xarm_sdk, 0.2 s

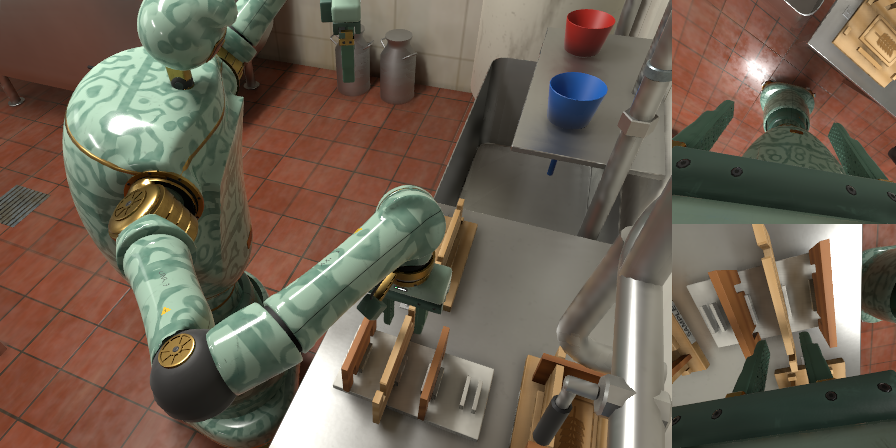R 473 -344 120, 1 0 -100, -93 38 -1, 36. L 397 111 299, 0 0 -100, 0 -100 0, 110. Base. Camera 419 -761 758, -6 69 -72, 100 2 -6
right.set_servo_cartesian([473.4, -344.4, 120.4, -179.4, 0.2, -112.2])
right.set_gripper_position(276)
left.set_servo_cartesian([396.5, 110.8, 299.1, 180.0, 0.1, 0.0])
left.set_gripper_position(850)
base.move(0.0, 0.0, 0.0)

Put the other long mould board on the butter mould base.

right.set_servo_cartesian([463.1, -366.9, 113.8, -179.7, -0.2, -112.2])
left.set_servo_cartesian([396.6, 110.8, 299.1, 180.0, 0.0, 0.0])
base.move(-0.1, 0.0, 0.0)
